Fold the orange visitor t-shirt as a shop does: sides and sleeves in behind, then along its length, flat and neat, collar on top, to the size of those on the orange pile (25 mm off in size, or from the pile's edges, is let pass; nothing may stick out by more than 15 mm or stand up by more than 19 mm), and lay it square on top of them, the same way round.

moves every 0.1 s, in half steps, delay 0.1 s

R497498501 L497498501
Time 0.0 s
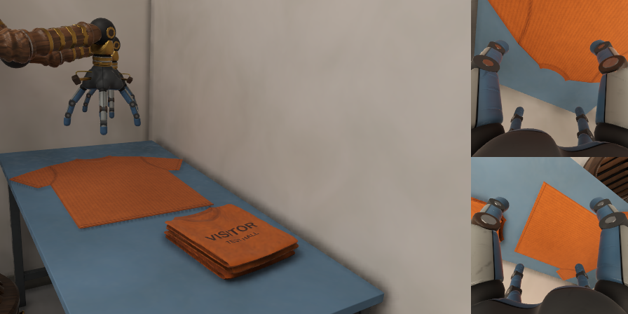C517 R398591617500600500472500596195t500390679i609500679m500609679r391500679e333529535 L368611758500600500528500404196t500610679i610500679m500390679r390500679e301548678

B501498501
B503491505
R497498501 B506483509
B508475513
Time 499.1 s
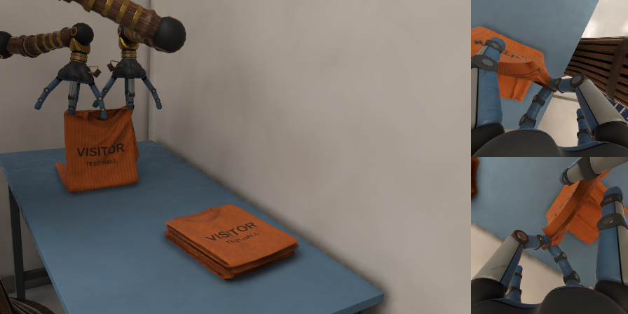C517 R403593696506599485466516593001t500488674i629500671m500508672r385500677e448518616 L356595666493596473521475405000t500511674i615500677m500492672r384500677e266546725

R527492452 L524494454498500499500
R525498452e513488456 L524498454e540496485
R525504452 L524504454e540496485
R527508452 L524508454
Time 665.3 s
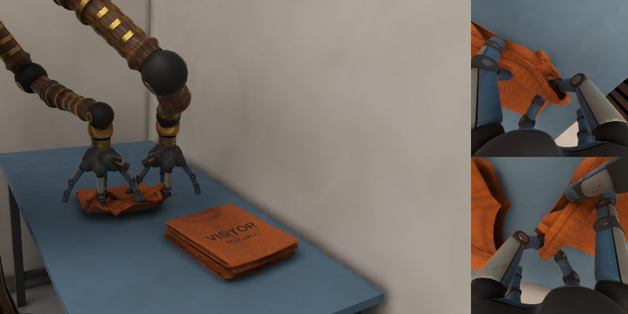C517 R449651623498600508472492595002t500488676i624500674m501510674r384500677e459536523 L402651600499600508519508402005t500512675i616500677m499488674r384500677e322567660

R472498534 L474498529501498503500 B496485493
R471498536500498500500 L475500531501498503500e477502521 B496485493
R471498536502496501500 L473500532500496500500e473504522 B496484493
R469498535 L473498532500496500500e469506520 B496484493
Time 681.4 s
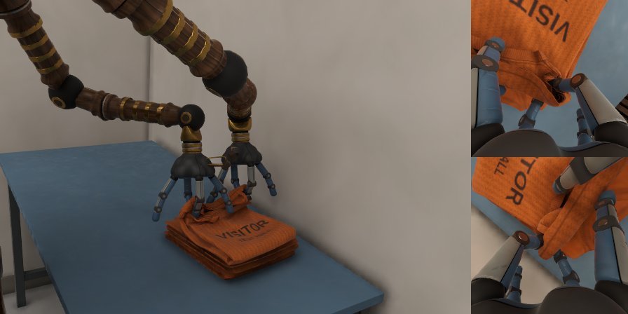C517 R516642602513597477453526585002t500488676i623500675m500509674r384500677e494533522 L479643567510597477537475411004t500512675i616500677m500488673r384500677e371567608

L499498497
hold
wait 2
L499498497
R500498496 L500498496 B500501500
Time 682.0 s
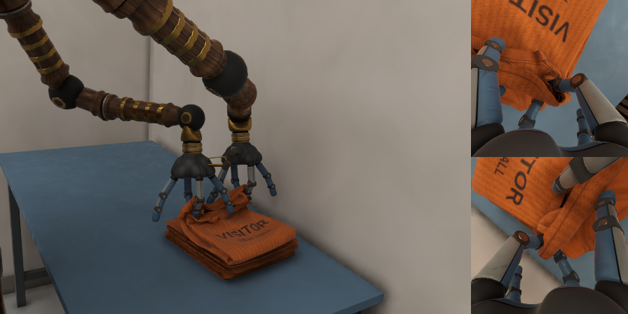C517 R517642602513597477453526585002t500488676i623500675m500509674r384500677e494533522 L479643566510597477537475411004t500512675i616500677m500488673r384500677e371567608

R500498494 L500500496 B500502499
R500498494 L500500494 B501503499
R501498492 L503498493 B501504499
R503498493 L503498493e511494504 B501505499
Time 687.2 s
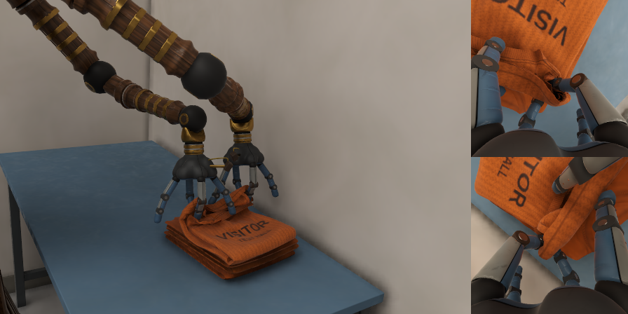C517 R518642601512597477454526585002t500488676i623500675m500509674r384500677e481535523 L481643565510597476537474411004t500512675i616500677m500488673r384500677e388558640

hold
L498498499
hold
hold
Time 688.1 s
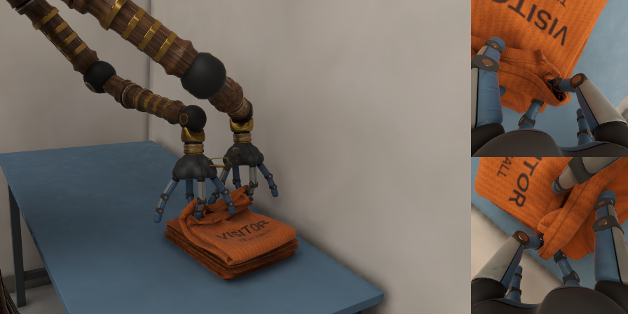C517 R518642601512597477454526585002t500488676i623500675m500509674r384500677e481535523 L481643565510597476537474411004t500512675i616500677m500488673r384500677e388558640

Re507516498 Le507520505
R498494499e507518498 Le507522505
Re508520497 Le508524507
Re510522497 L497496501e510526508
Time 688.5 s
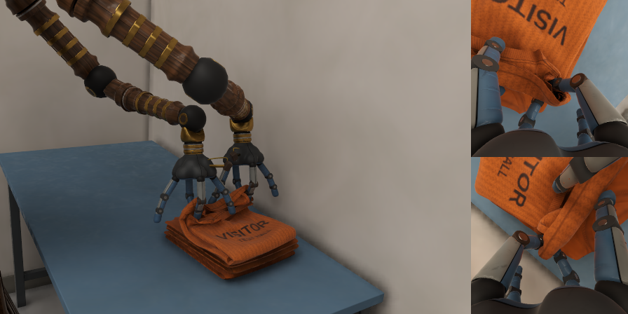C517 R518642601513597478454526585002t500488676i623500675m500509674r384500677e483540521 L481643565511597476537474411004t500512675i616500677m500488673r384500677e388565642

Re509524499 Le510530508
Re509524499 L497498501e511528506
R498498499e508522501 Le509526505
Re508520501 Le509522504
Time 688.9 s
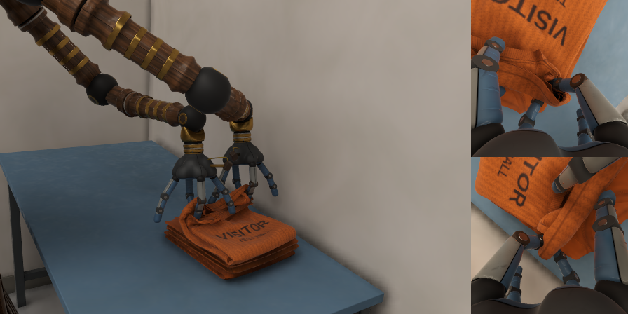C517 R518642601513597478454526585002t500488676i623500675m500509674r384500677e485544519 L481643565511597476537474411004t500512675i616500677m500488673r384500677e389570644

R496500500e506516502 Le509518504
Re504512506 L497498501e508514501
L497500501e506508500
hold
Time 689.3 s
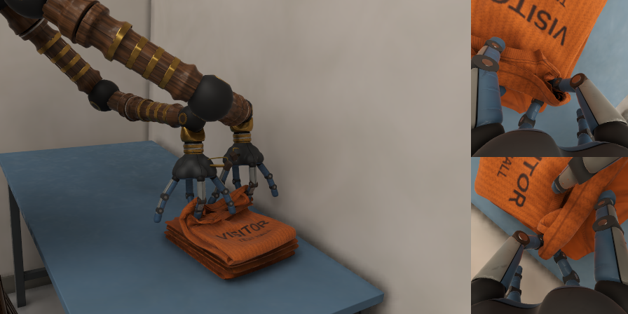C517 R518642601513597478454526585002t500488676i623500675m500509674r384500677e487547518 L481643565510597477537474411004t500512675i616500677m500488673r384500677e390575645

hold
hold
hold
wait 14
R498498506496504499500 L498496506496500499500
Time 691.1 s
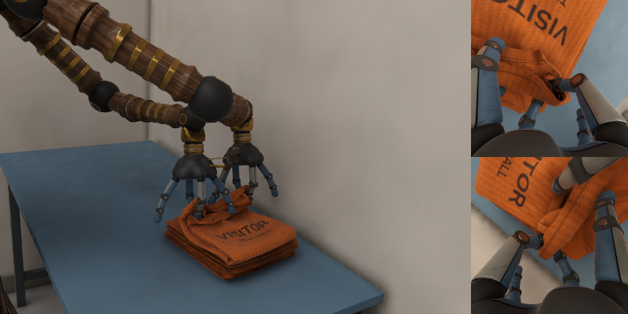C517 R518642601512597477454526585002t500488676i623500675m500509674r384500677e487548518 L481643565510597476537474411004t500512675i616500677m500488673r384500677e390576645

R499498513493506495500 L498496512493500497500
R498496516491506495500 L498496516491502496500
R498496516491508495500 L499496515489502496500
R497498514491508496500 L498498512491500496500
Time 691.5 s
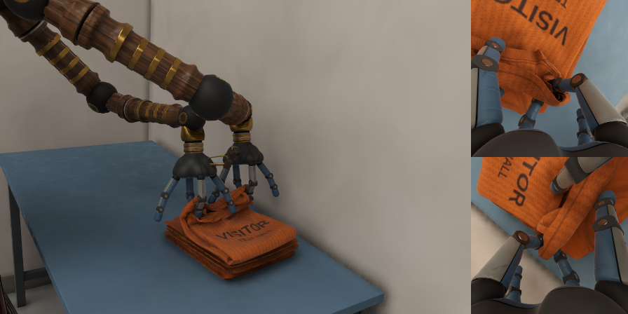C517 R518642603514595472458531585002t500488676i623500675m500509674r384500677e486547526 L481643567512595471536469412004t500512675i616500677m500489673r384500677e386578648

R498498512491506496500 L496498511491500496500
R498498510491506495500 L496498511491502496500
R496498509489506494500 L496500509491502496500
R494498511489506496500 L496500509491500496500
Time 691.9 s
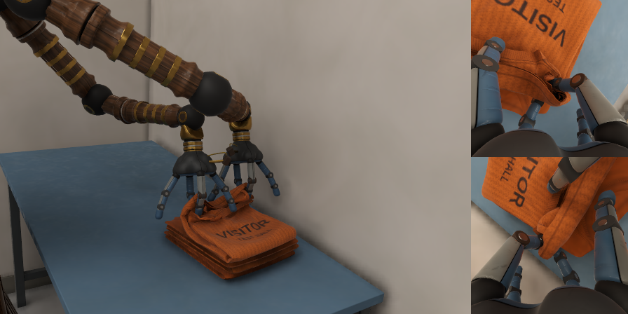C517 R518642605515593465463538585002t500488676i623500675m500509674r384500677e486547532 L481643569514593465535462414004t500513675i616500677m500489673r384500677e383580650

R494498511491508496500 L494498511489500496500
R495498509491508495500 L495500509489500496500
R495500509491506496500 L493502508491500496500
R495502507491506496500 L493502508491500495500
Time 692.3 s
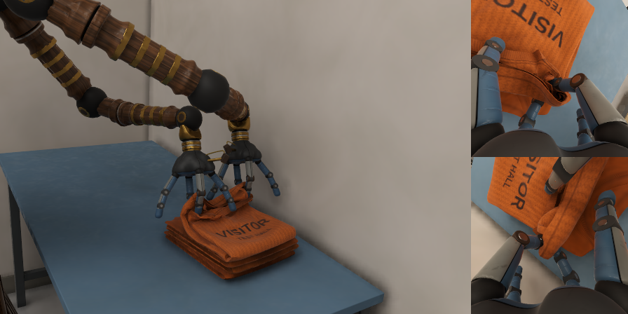C517 R518642607515589458470545584002t500488676i623500675m500509674r384500677e484547540 L481643571516589458533455417004t500513675i616500677m500489673r384500677e377583651

R495504507489506496500 L495504509489502494500e484508509
R493506506489506496500 L493506506489502496500
R493508508491506496500 L495506509491500496500
R495508507491506496500 L493508506491500496500
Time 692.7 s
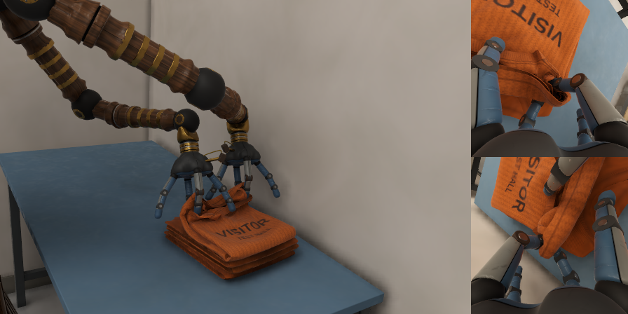C517 R517643608515585450475553581001t500488676i623500675m501509674r384500677e481547549 L480644572519585451531447421004t500513676i616500677m500489673r384500677e372586652

R495508507489506496500 L492510505489500496500
R493510506489504496500 L493510506489500496500
R492510505491504496500 L493510506491502496500
L495506502494500498500
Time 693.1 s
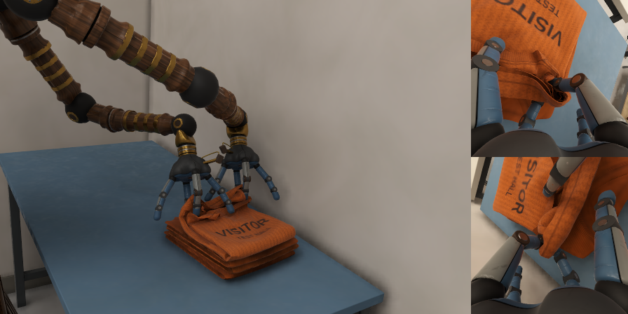C517 R517646609515580442480560578001t500487676i623500675m501508674r384500677e476548558 L479646574521580445529441425004t500513676i616500677m500489673r384500677e367589652

R497498501498500499500
hold
hold
R496498499
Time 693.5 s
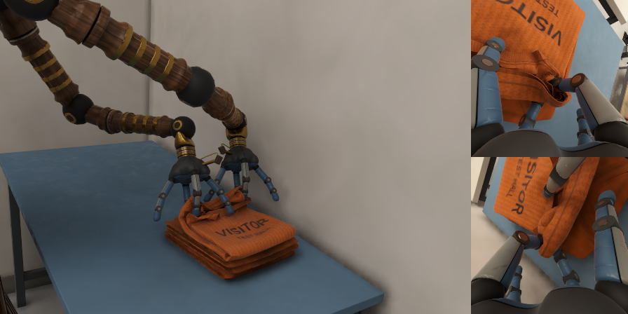C517 R516647610515579440481562576001t500487676i623500675m501508674r384500677e474548562 L479647574522579443528438426004t500513676i616500677m500489673r384500677e366590651

hold
L496498500
L495498502500502500500
hold
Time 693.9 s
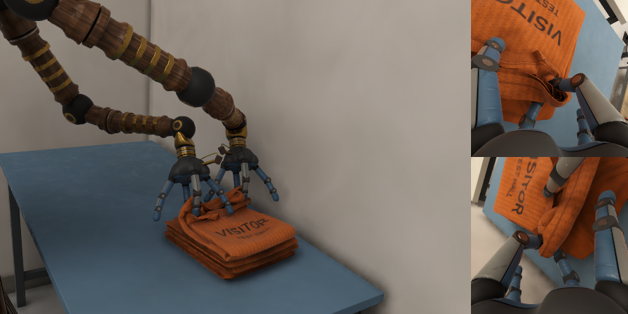C517 R516647610515579440481562576001t500487676i623500675m501508674r384500677e474548562 L479647574522579443528439426004t500513676i616500677m500489673r384500677e365590651

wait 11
Ri503500498
Rt500516489i509500495m499480485r494500497 Lt500485489i507500497m500520486r493500497
Rt500500497i518500488m499500497r483500491 Lt500500498i519500489m500501499r483500491
Rt500487502i523500482m500517504r477500487 Lt500512502i522500486m500486505r477500486
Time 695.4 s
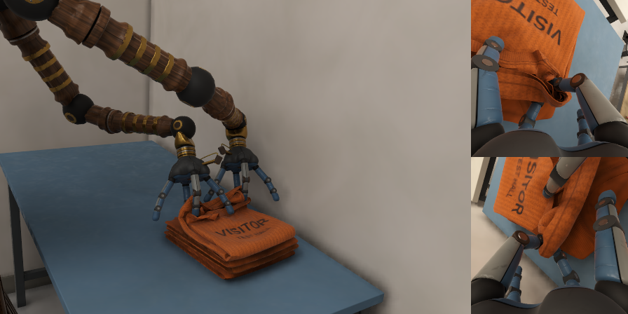C517 R516647610515579440481562576002t500487676i626500673m500508673r381500675e474548562 L479647574522579443528439426005t500514676i620500675m500489673r380500676e366590652

Rt500485503i517500487m500520506r481500487 Lt500514503i520500486m500482506r482500488
Rt500486503m500519506r487500490 Lt500514504m501482506r489500491
Rt500495501i505500496m500508502r495500496 Lt500505502i507500494m501492503r493500494
Rt500500501i502500498m500501500r492500493 Li504500497m500499500
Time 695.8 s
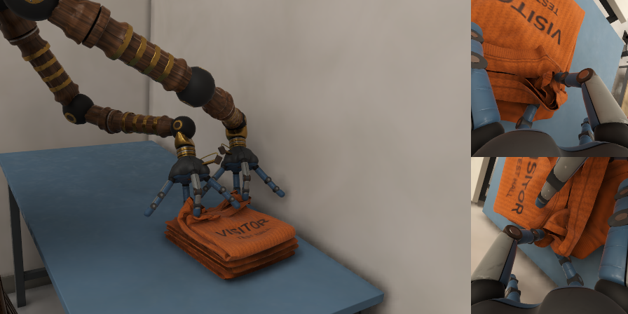C517 R516647610515579440481562576038t500471679i644500659m500528679r359500662e474548562 L479647574522579442528439426039t500529679i642500660m500471679r360500663e366590652

Rt500501500r496500496 Lt500498499i503500498
Rt500505498i499500500m500492497r500500499 Lr496500496
Rt500510495i497500503m500486494r505500505 Lm500501500
Ri494500505r508500506
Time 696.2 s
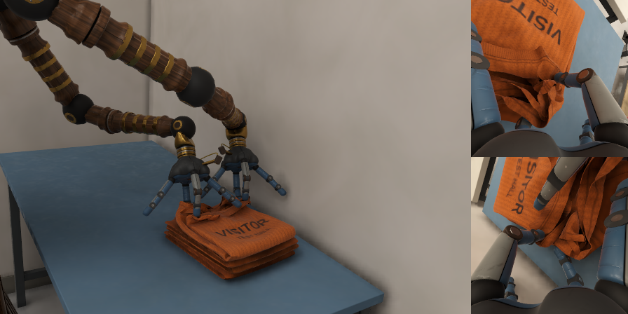C517 R516647610515579440481562576026t500476677i640500663m500522676r357500659e474548562 L479647574522579442528439426036t500528678i646500657m500472679r357500660e366590652

Rt500503499i493500506m500495498r508500506 Lr496500496
Rt500498501i492500506m500502501r508500506
Rt500497502i495500503m500505503r508500505
Rt500497502i500500499m500505503r508500505
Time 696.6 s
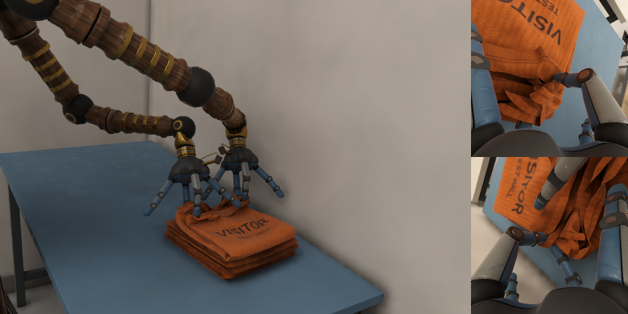C517 R516647610515579440481562576020t500479676i632500669m500518674r365500666e474548562 L479647574522579442528439426036t500528678i646500657m500472679r358500661e366590652

Rt500497502i505500496m500504503
Ri509500493r499500500
Ri511500492r495500497
Ri511500492r493500496
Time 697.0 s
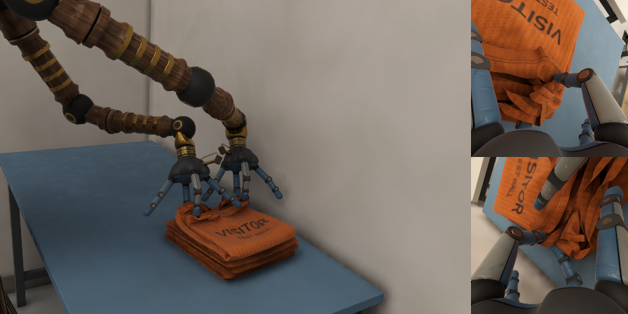C517 R516647610515579440481562576027t500476678i631500670m500522678r370500669e474548562 L479647574522579442528439426036t500528678i646500657m500472679r357500661e366590652

Ri509500493m500501500r493500495
Ri507500494r494500496
Rr496500497
Ri504500496r497500497
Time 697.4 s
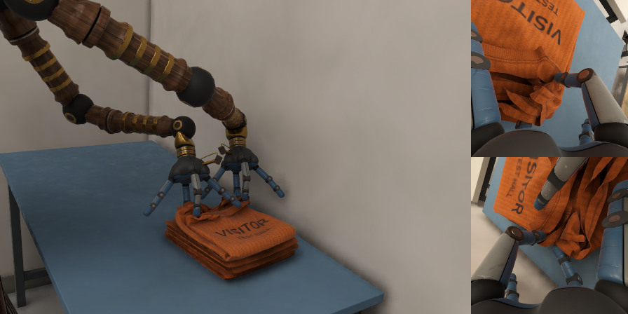C517 R516647610515579440481562576028t500475678i639500664m500523678r361500664e474548562 L479647574522579442528439426036t500528678i646500657m500472679r357500661e366590652

R495498502m500501501r498500498 L495500502
R488498508i505500496r497500498 L490500509
R481496516i506500495 L483498517
R480496520 L480498520
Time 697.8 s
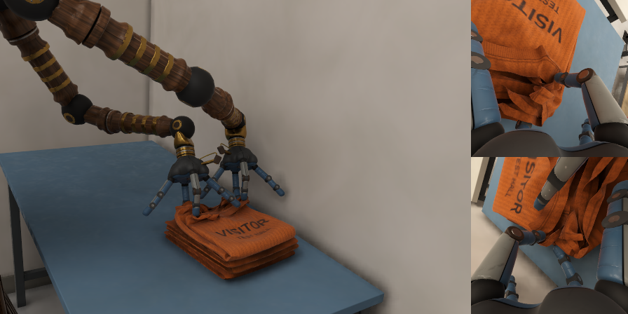C517 R515647611515579440481562576029t500475678i640500663m500524679r357500661e474548562 L478647575522579442528439426036t500528678i646500657m500472679r357500661e364590652

R479498522r499500499 L481498521
R480498520 L481498523e485502511
R481496521 L481500523e485502511
R481496521 L481498523e485504507
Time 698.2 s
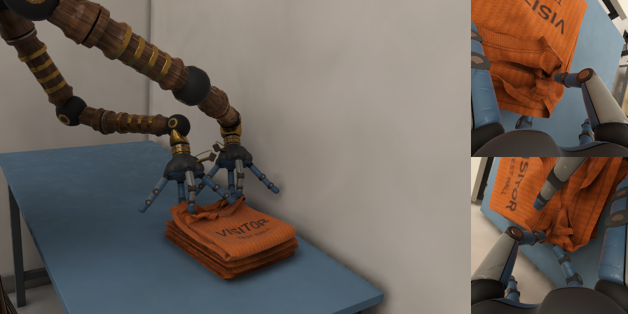C517 R511647616515579440481562576030t500475678i642500661m500524679r358500661e471549567 L474647581522579442528438426036t500528678i646500658m500472679r357500661e359592653

R479496522 L481498521e483504506
R479498522t500499501i504500496m500502500r495500496 L481500523e485502507
R479496522t500497501m500503500 L481498523e483502506
R478496524502502501500i504500496 L478498524e481504506
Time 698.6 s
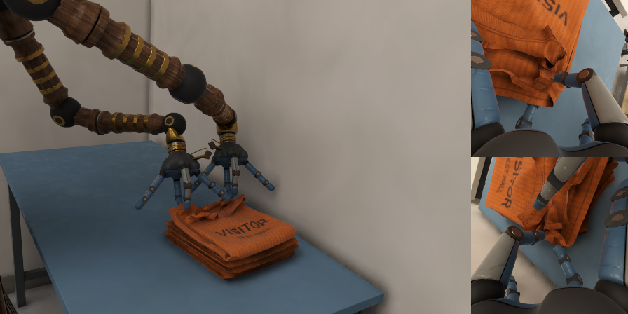C517 R507646622515579440481562576031t500475679i642500661m500525679r356500660e468548572 L470647586522579442528438426036t500528678i646500658m500472679r357500661e354594654

R477496526504502501500i503500497 L478498524e481504506
R476494525504500500500 L479496526e483504506
R476494523506500500500 L479496526e482502508
R479494522506500502500i503500497 L478496524e483502506
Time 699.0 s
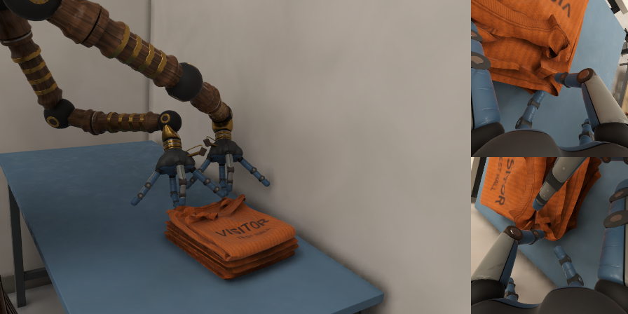C517 R502646628514580442481560578035t500472679i641500662m500527679r354500657e465548576 L465647592522579442528438426036t500528678i646500658m500472679r357500661e348596654

R481492521506500502500 L479494522e483502506
R482492519506500500500i503500497 L481494523e486500508
R486490514506500500500i503500497 L484492520e491498507
R489484511507500503500i503500497 L485488516e493498508
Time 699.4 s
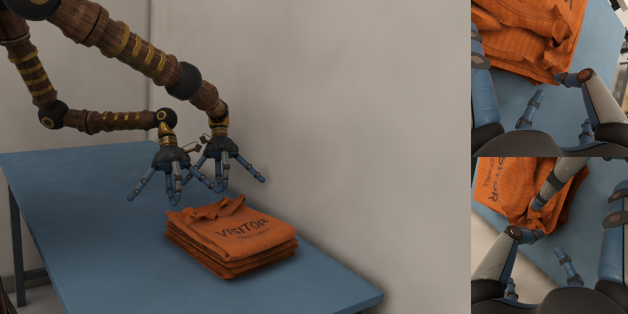C517 R498645633513583446481556581035t500472679i640500663m500527679r354500657e464547577 L461645597522579442528438426036t500528678i646500658m500472679r357500661e343597654

R490478509507500503500i503500497 L484484515e494496511
R490474509507500503500 L485478516502500501500
R493472508507500503500 L486474514504500501500
R494468504508500501500 L487472512505500504500
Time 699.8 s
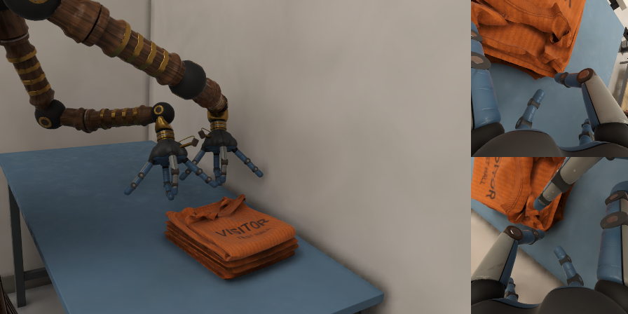C517 R497640636512586450480551584035t500472679i637500665m500527679r354500657e467546574 L458641601522579443528439426036t500528678i646500658m500472679r357500661e340597655

R495470502508500501500i506500495e520486486 L490474509
R498482499 L495484502
L498496499
R498500499i505500496
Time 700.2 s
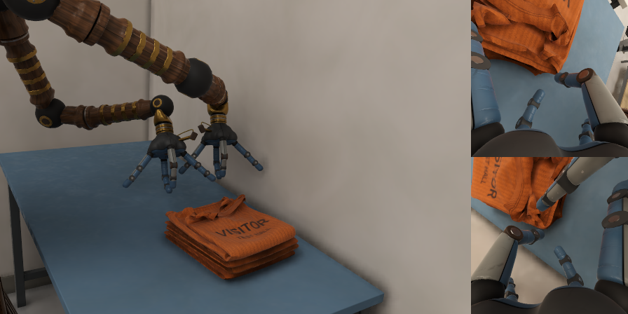C517 R496635637512588454479547586035t500472679i639500664m500527679r354500657e472544570 L456637603521581445529441425036t500528678i646500658m500472679r357500661e339597657

Ri505500496
Ri505500496
Ri504500496
hold
Ri503500497 L499498497
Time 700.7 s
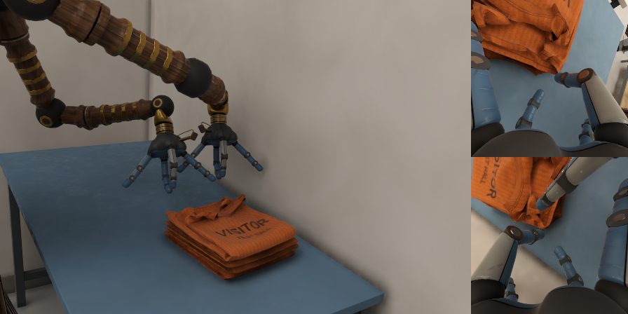C517 R496636637511588454479547586035t500472679i644500660m500527679r354500657e472544570 L457637603521581445529441425036t500528678i646500658m500472679r357500661e340596657

L500498496
Ri505500496
hold
Ri502500498
